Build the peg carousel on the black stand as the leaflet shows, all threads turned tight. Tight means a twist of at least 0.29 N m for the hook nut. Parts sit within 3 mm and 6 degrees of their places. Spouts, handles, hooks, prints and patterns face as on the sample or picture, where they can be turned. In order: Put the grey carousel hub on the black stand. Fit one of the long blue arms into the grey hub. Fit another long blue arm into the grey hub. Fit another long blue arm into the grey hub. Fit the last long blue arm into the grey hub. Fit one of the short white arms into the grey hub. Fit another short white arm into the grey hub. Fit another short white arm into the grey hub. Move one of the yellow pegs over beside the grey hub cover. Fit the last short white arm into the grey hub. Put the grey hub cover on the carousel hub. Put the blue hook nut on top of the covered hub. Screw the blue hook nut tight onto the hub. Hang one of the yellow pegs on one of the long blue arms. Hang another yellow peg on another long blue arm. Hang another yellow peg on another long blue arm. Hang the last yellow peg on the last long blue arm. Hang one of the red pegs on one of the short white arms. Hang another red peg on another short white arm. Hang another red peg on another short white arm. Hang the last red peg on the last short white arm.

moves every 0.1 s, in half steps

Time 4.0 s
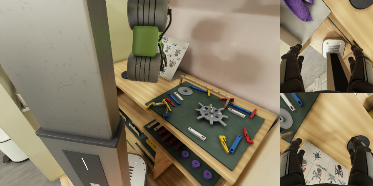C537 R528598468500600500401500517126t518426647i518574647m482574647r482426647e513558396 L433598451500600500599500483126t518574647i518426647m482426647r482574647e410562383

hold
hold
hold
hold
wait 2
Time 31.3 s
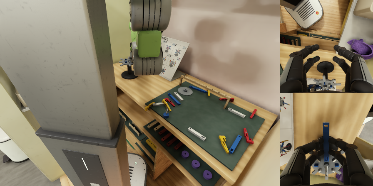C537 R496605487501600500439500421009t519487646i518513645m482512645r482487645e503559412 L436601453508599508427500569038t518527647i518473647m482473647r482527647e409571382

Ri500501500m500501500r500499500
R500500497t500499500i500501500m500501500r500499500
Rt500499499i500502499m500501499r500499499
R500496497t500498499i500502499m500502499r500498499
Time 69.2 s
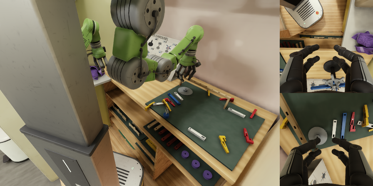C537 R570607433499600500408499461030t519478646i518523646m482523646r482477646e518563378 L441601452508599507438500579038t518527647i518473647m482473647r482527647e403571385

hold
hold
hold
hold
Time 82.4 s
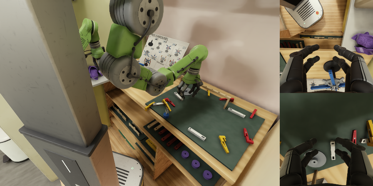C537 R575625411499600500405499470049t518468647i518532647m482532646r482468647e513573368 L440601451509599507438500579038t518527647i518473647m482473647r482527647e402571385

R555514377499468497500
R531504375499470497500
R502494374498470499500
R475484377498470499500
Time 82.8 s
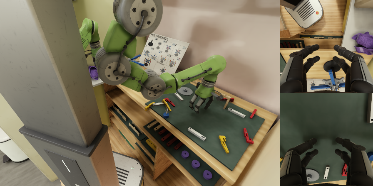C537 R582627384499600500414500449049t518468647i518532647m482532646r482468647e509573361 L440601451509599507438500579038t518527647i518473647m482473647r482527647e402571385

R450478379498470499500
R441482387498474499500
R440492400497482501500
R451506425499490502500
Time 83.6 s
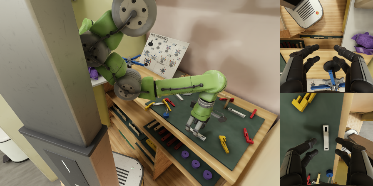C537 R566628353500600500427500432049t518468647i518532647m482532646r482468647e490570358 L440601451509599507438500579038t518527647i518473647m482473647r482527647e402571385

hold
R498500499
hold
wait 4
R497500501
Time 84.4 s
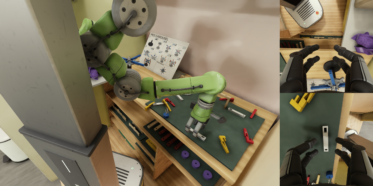C537 R566629352500600500427500432049t518468647i518532647m482532646r482468647e490571358 L440601451509599507438500579038t518527647i518473647m482473647r482527647e402571385

hold
hold
hold
R502512501t500506500i500494500m500495500r500506500
R502522501t500511500i500489500m500489500r500512500
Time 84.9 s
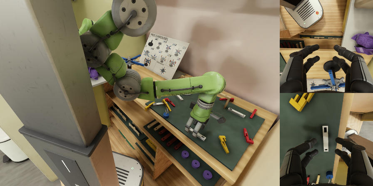C537 R566630353500600500427499432047t518468647i518532647m482532646r482468647e490571358 L440601451509599507438500579038t518527647i518473647m482473647r482527647e402571385

R501522503t500512500i500488500m500488500r500512500
R500516500501500498500t500512500i500488500m500488500r500513500
R498508499t500511500i500489500m500488500r500511500
R498504499t500509497i500487496m500488496r500513496
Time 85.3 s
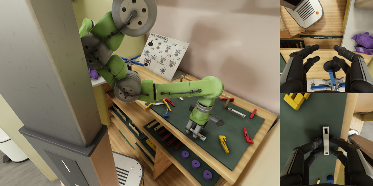C537 R566634353500600500427500432018t518483647i518518647m482518647r482482647e490572358 L440601451509599507438500579038t518527647i518473647m482473647r482527647e402571385

Rt500521490i500470485m500471486r500530485
Rt500524487i500466480m500468481r500535480
Rt500522489i500469483m500471484r500531483
Rt500527485i500463477m500464478r500537477
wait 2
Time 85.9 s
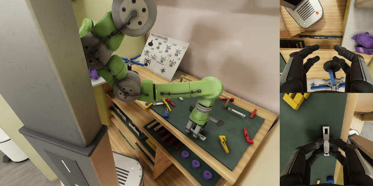C537 R566634353500600500427500432008t518488645i518513645m482513644r482488645e490573358 L440601451509599507438500579038t518527647i518473647m482473647r482527647e402571385

R501478503t500525486i500464478m500465479r500535479
R505460507
R517458526500502500500t500524487i500465479m500466480r500534480
R531464550500504500500
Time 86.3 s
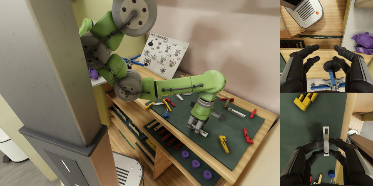C537 R568628356500600500426500432008t518488645i518513645m482513644r482488645e491571357 L440601451509599507438500579038t518527647i518473647m482473647r482527647e402571385

R550482578500514500500
R561500602502524501500i500466480m500467481r500533480
R559510618502536501500
R549512623500548500500
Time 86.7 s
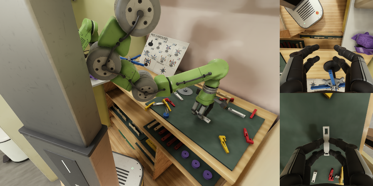C537 R580626377500600499416499446008t518488645i518513645m482513645r482488645e506573359 L440601451509599507438500579038t518527647i518473647m482473647r482527647e402571385

R522504626501554498500
R491492627504554498500
R463478624503554499500
R444470620503554499500
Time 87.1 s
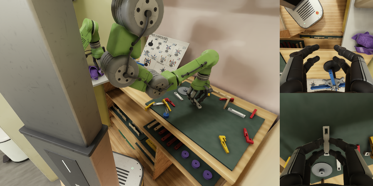C537 R580625404500600499401500483008t518488645i518513645m482513645r482488645e514575367 L440601451509599507438500579038t518527647i518473647m482473647r482527647e402571385

R431466615503554499500
R425462609502554501500
R421460604502554501500
R417460602502554501500
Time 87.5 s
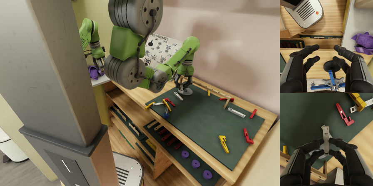C537 R564617429501600499403501524008t518488645i518513645m482513645r482488645e514574374 L440601451509599507438500579038t518527647i518473647m482473647r482527647e402571385

R417458600502554501500
R413454598502554501500
R411454597502552501500
R412456595502552501500
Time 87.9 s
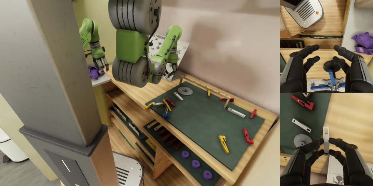C537 R546608451501600499420501560008t518488645i518513645m482513645r482488645e513570386 L440601451509599507438500579038t518527647i518473647m482473647r482527647e402571385

R412456595502554501500
R414456596502554501500
R414458596502552501500
R411462597502552501500
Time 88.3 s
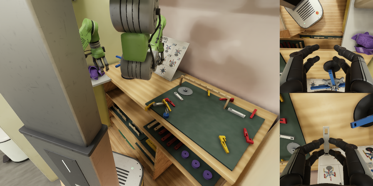C537 R527599472501600499450501587008t518488645i518513645m482513645r482488645e509564403 L440601451509599507438500579038t518527647i518473647m482473647r482527647e402571385

R410468596502550501500
R411476597502548501500
R418490589502538501500
R431504575503526502500
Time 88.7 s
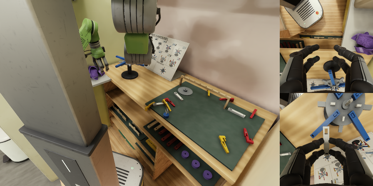C537 R508595494500600498483502598008t518488645i518513645m482513645r482488645e502557422 L440601452509599507438500579038t518527647i518473647m482473647r482527647e402571385

R455518550504512500500
R475526527504504500500
R490526510
R499518502
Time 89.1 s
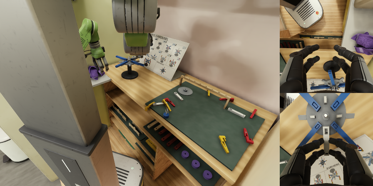C537 R500600502500600499489501599008t518488645i518513645m482513645r482488645e499556428 L440601452509599507438500579038t518527647i518473647m482473647r482527647e402571385

R501510498
Re502476497
hold
R501498498
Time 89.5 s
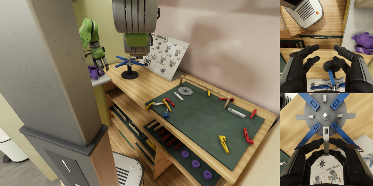C537 R500601502500600500489500599008t518488645i518513645m482513645r482488645e499557427 L440601452509599507438500579038t518527647i518473647m482473647r482527647e402571385

hold
Rr500532481
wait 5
R502496497
R503496495
hold
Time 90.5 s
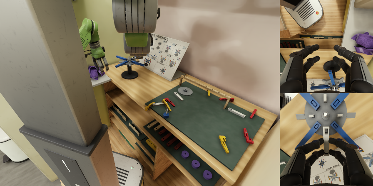C537 R501601502500600500489500599008t518488645i518513645m482513645r482488645e499557427 L440601451509599507438500579038t518527647i518473647m482473647r482527647e402571385

hold
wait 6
R499504497499498502500
R499510497
R501512498502498501500
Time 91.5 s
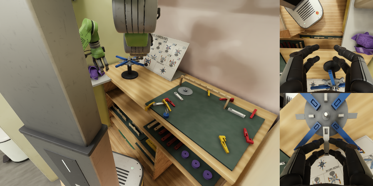C537 R500602502499600499488501599008t518488645i518513645m482513645r482488645e499557427 L440601451509599507438500579038t518527647i518473647m482473647r482527647e402571385

R501512498
R500510496
R500508496
hold
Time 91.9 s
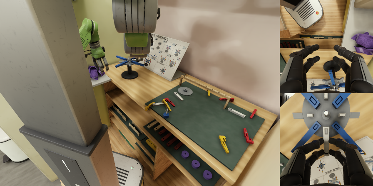C537 R500605502499600500487500599008t518488645i518513645m482512645r482488645e499558426 L440601451509599507438500579038t518527647i518473647m482473647r482527647e402571385

hold
hold
R501502498t500513494i500482492m500482492r500518492
R501504498t500499500i500499500m500499500r500501500
Ri500501500m500501500r500499500
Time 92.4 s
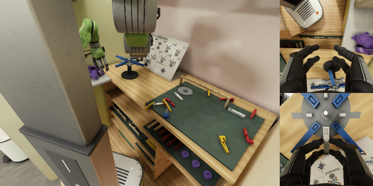C537 R500605502499600500487500599010t518488645i518513645m482513645r482487646e499558426 L440601451509599507438500579038t518527647i518473647m482473647r482527647e402571385

R500500496t500499500i500501500m500501500r500499500
Rt500499500i500501500m500501500r500499500
R499496497t500498500i500502500m500502500r500498500
R500480496t500490500i500510500m500510500r500490500
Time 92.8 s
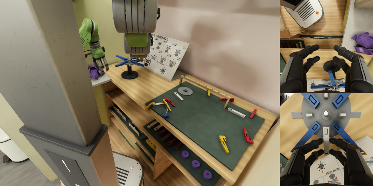C537 R500605502499600500487500599014t518485646i518516646m482516646r482485646e499559426 L440601451509599507438500579038t518527647i518473647m482473647r482527647e402571385

R504462493t500484500i500517500m500516500r500484500
R521450480t500485501i500515501m500515501r500484501
R539450465500496500500t500490501
R561464447499488502500
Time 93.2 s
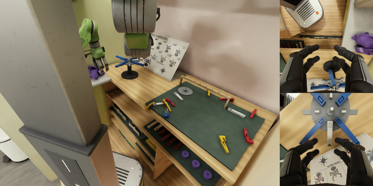C537 R505596498499600501486499599046t518469646i518531646m482531646r482469647e502558425 L440601452509599507438500579038t518527647i518473647m482473647r482527647e402571385

R579478432497480501500r500498500
R590492421498470499500
R597500413498460499500
R600504412498454499500
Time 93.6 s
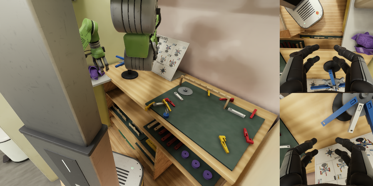C537 R523594482499600500465499594048t518468647i518532647m482532646r482468647e509559412 L440601451509599507438500579038t518527647i518473647m482473647r482527647e402571385

R600508412498450499500
R599510414498450499500
R599510414498452499500
R600512412498452499500
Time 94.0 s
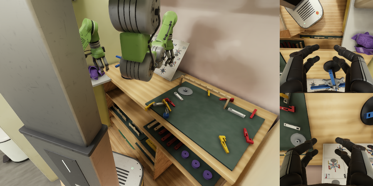C537 R545595464499600500434499575048t518468647i518532647m482532646r482467647e516559398 L440601451509599507438500579038t518527647i518473647m482473647r482527647e402571385

R600512412498450499500
R597512413498450499500
R597512413499452497500
R596510415499452497500
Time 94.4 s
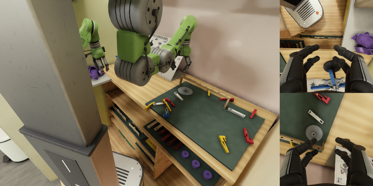C537 R567598445499600500411499546048t518468647i518532647m482532646r482467647e522559387 L440601451509599507438500579038t518527647i518473647m482473647r482527647e402571385

R596510415498452499500
R596510415498452499500
R597510413499452497500
R595510412499452497500
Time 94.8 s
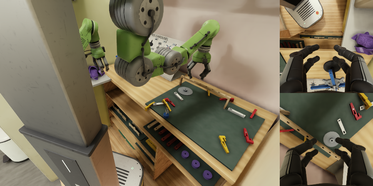C537 R588601426499600499401499510048t518468647i518532647m482532646r482467647e530557381 L440601451509599507438500579038t518527647i518473647m482473647r482527647e402571385

R594512414501452498500
R594514414501452498500
R594516414499452497500
R592520413499452497500
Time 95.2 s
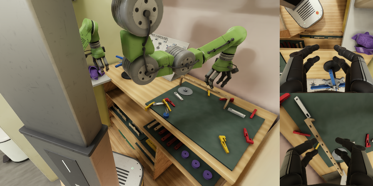C537 R609604407499600500403499474048t518468647i518532647m482532646r482467647e541554376 L440601451509599507438500579038t518527647i518473647m482473647r482527647e402571385

R591528414499452497500
R588542420499454497500
R583554425501456498500e562480476
R569562441502464497500e557482482
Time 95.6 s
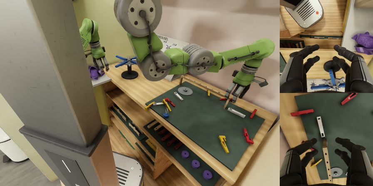C537 R629614390498600500418498442048t518468647i518532647m482532646r482467647e555550371 L440601451509599507438500579038t518527647i518473647m482473647r482527647e402571385

R555564460500474496500
R536556477500486496500
R519540490
R506530497
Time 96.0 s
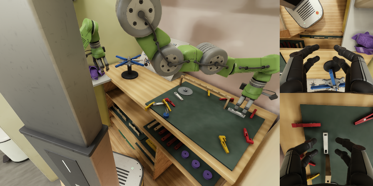C537 R638626383499600500426500433048t518468647i518532647m482532646r482467647e564549369 L440601451509599507438500579038t518527647i518473647m482473647r482527647e402571385

R501520498e504520500 Le500498500
R500508500
R497502501500500500500
hold
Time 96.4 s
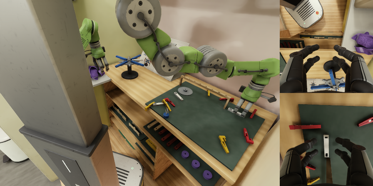C537 R639629383500600500426500433048t518468647i518532647m482532646r482467647e564552369 L440601451509599507438500579038t518527647i518473647m482473647r482527647e402571385

hold
hold
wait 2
R496496500
hold
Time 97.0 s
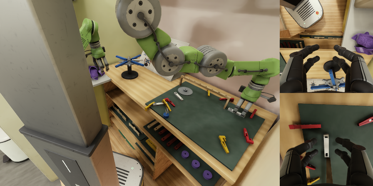C537 R639629384500600500426500433048t518468647i518532647m482532646r482467647e564552370 L440601451509599507438500579038t518527647i518473647m482473647r482527647e402571385

hold
hold
R497510498t500504500i500496500m500496500r500505500
R497520501t500510500i500490500m500490500r500510500
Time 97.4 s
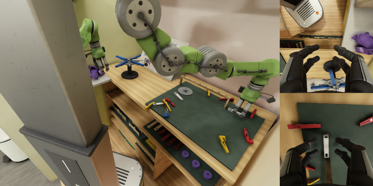C537 R638631384500600500426500433045t518469647i518531647m482531646r482469647e564552370 L440601451509599507438500579038t518527647i518473647m482473647r482527647e402571385

R497520501t500512500i500488500m500488500r500512500
R498514499t500512500i500488500m500488500r500512500
R498508496t500512500i500488500m500488500r500512500
R497502498t500505499i500493498m500493498r500508498
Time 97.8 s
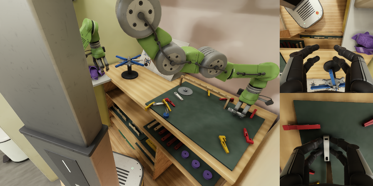C537 R639634384500600500426500433016t518485647i518517647m482517647r482483647e565553370 L440601451509599507438500579038t518527647i518473647m482473647r482527647e402571385

Rt500516493i500477490m500477490r500524490
Rt500525487i500465480m500465480r500536479
R498498499t500528485i500463478m500463478r500537477
Rt500530482i500460473m500460473r500541472
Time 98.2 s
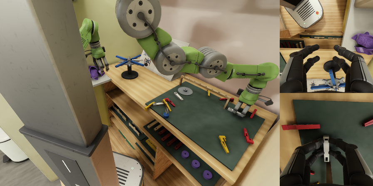C537 R638634384500600500426500433008t518488645i518512645m482512644r482488645e565553370 L440601451509599507438500579038t518527647i518473647m482473647r482527647e402571385

Ri500460474m500461474r500540473
Rt500528484i500461475m500462475r500539475
R497494498t500527484i500463476m500463476r500537476
R496476495t500526485i500463477m500463477r500537477
R492456491i500464478m500464478r500536478
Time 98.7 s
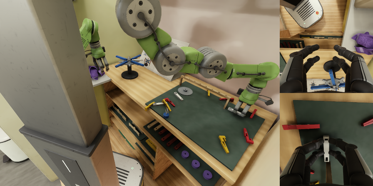C537 R638632383500600500426500433008t518488645i518512645m482512644r482488645e564553369 L440601451509599507438500579038t518527647i518473647m482473647r482527647e402571385

R479438476
R457430466500504500500
R432430477500512500500t500525486m500465479
R411440502499520502500i500465479r500535479
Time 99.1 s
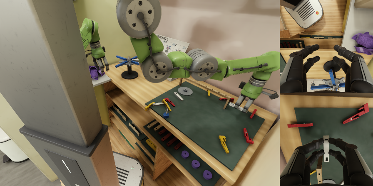C537 R630619379501600500423501436008t518488645i518512645m482512645r482488645e553554366 L440601451509599507438500579038t518527647i518473647m482473647r482527647e402571385

R400450537499528502500
R396458564499536502500
R397468581501540503500
R400474592501542503500
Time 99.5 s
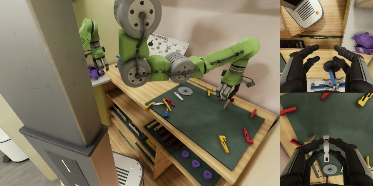C537 R608609391502600500410502457008t518488645i518512645m482512645r482488645e534558368 L440601451509599507438500579038t518527647i518473647m482473647r482527647e402571385

R404478597500542504500
R405478600500542504500
R405480600501542503500
R405482600502542501500
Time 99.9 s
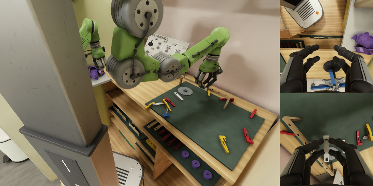C537 R588604412501600499401501487008t518488645i518512645m482512645r482488645e524560373 L440601451509599507438500579038t518527647i518473647m482473647r482527647e402571385

R405482600502542501500
R403480599501542503500
R397482593501544503500e476492530
R396482588502544501500e472488528
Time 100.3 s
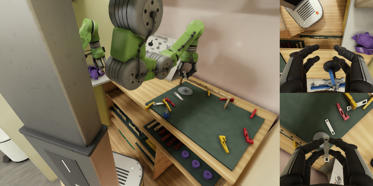C537 R567601433501600499402501519008t518488645i518512645m482512645r482488645e517560379 L440601451509599507438500579038t518527647i518473647m482473647r482527647e402571385

R390482582502542501500e472490528
R384482576501542503500e472494528
R381480570501542503500e472492528
R380480567502542501500e470492531
